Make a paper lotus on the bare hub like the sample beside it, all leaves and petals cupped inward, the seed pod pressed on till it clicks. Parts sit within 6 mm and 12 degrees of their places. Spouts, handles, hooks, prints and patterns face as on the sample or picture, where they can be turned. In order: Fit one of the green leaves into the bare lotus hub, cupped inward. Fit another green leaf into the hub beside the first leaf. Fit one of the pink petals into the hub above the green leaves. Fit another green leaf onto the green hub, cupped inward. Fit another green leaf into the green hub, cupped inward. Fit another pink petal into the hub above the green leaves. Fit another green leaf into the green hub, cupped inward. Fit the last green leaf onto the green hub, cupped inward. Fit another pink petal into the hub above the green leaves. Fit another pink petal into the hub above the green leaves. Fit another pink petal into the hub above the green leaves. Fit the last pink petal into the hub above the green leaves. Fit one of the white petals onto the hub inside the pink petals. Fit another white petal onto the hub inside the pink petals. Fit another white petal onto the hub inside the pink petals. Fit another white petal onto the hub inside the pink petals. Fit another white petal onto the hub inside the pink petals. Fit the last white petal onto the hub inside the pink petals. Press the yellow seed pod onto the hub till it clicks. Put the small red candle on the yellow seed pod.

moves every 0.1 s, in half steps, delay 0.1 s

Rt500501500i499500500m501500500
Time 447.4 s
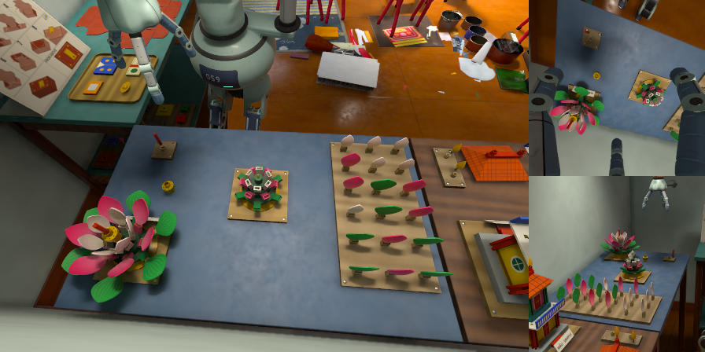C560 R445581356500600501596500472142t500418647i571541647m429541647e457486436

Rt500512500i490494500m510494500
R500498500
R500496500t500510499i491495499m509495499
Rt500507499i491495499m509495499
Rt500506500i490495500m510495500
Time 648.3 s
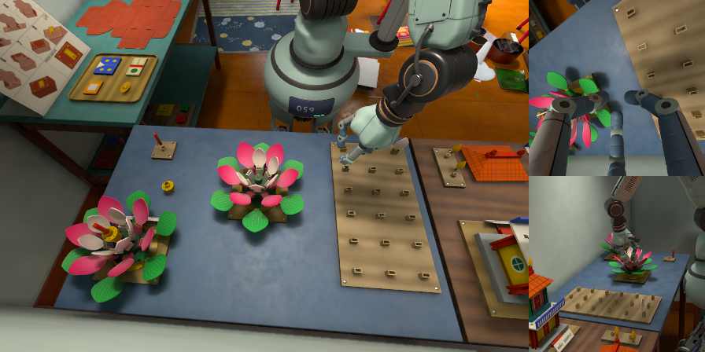C560 R552624338480597514544522413024t500480647i517510647m483510647e547494379

R598526546486536487500
R598526546486536487500
R599526548488536488500
R597526548488536488500
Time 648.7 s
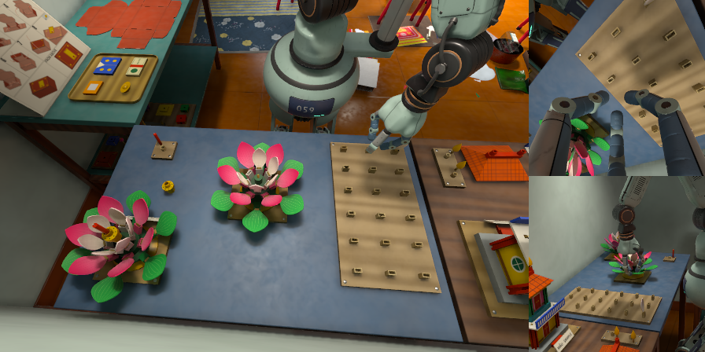C560 R576630349491599507517508402024t500480647i517510647m483510647e554494381

R593526546490534489500
R590528544490532487500
R579528539493526490500
R565530531494520493500
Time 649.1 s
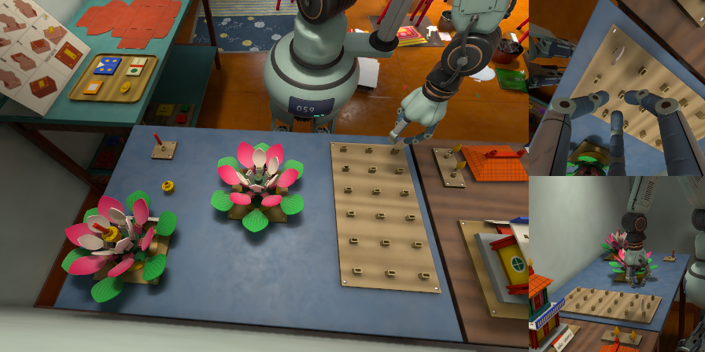C560 R592635357497600502498502400024t500480647i517510647m483510647e563495382

R546540520498512495500
R526548511
R511554505
R503554503
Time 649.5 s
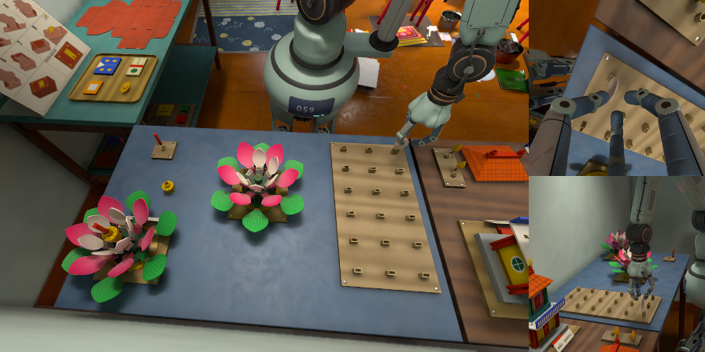C560 R599645360499600501493501400024t500480647i517510647m483510647e572502377

R499542502
R500528500
R500514500
hold
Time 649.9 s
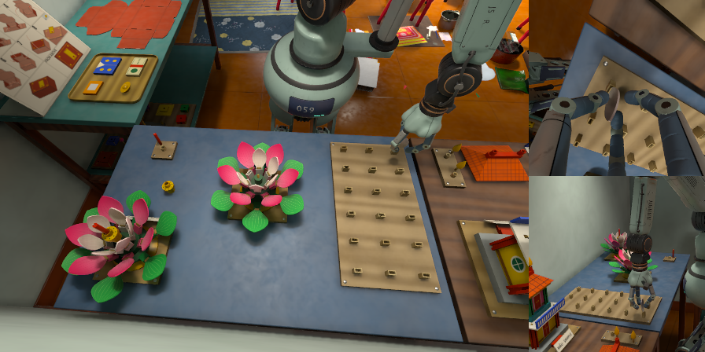C560 R599652361499600501493501400024t500480647i517510647m483510647e576506373

R500500500
hold
Rt500505500i495497500m504498500
hold
R500500500498502499500t500505500i495497500m504497500
R501500503t500505500i495497500m505497500
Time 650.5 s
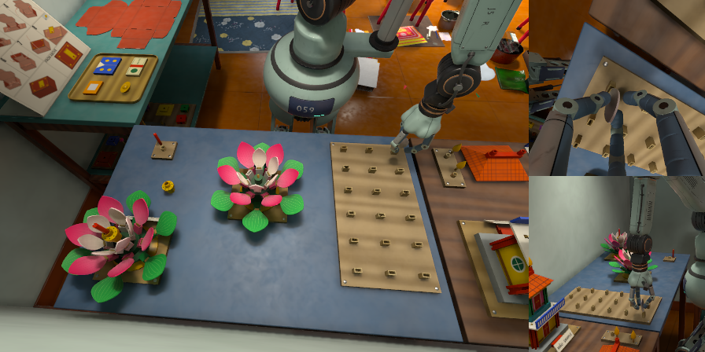C560 R599652360500600500492500400015t500484647i513508647m486508647e576506373

Rt500505500i495497500
Rt500505500i495497500m505497500
R499500502t500505500i494497499m505497500
R498498504t500501500i494497499m505497500
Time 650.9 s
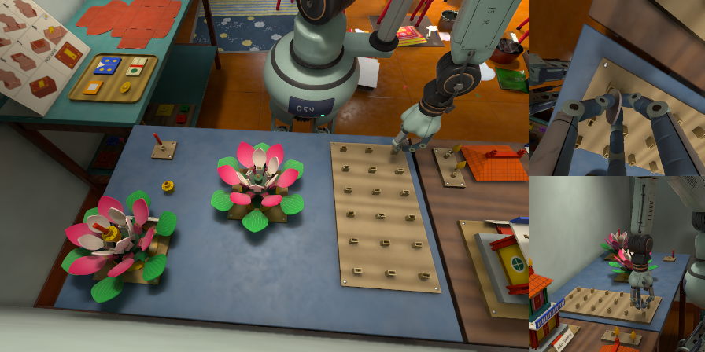C560 R599652361500600500492500400006t500489647i509505647m490506647e576506374

Rt500502499i497498498m503498498
R501490503t500506497i495495496m506496496
R500478500t500510495i490493493m509494493
R496462500501500498500t500510495i489493493m510494493
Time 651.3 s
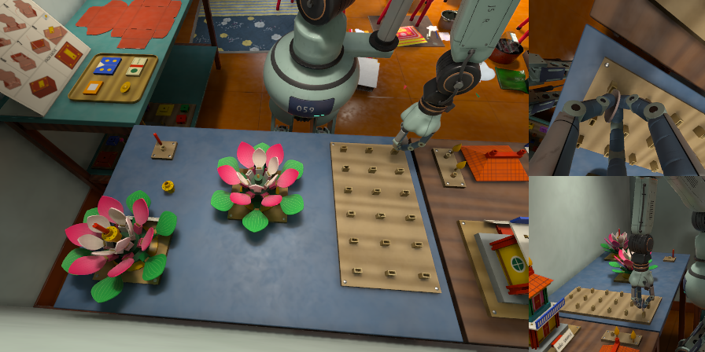C560 R599650361500600500492500400001t500490647i506504647m493504646e575504375

R487450499501502498500t500510495m510494494
R470444493501508498500
R455442489502516496500
R447444487504528495500
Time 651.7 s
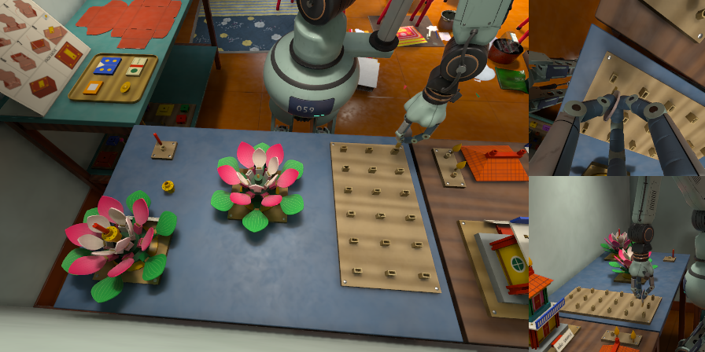C560 R594637360502600501485501401000t500490647i505504646m493504646e563496382

R442446487505534494500
R440450487503536493500
R438452488503538493500
R436454487506538492500
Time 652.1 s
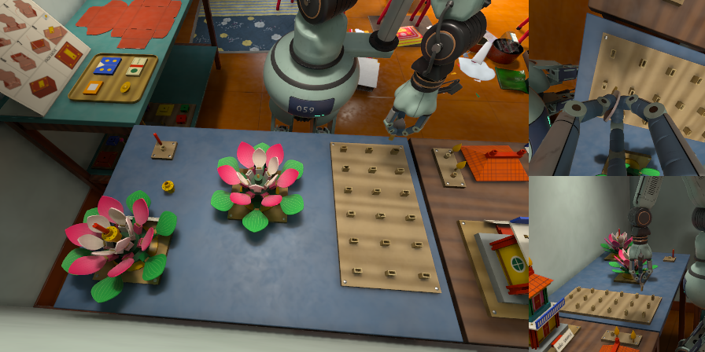C560 R583628358508600502463505407000t500490647i505504646m493504646e549489391

R434458486506536492500
R432460485505538494500
R432462485505538494500
R430466486505538494500
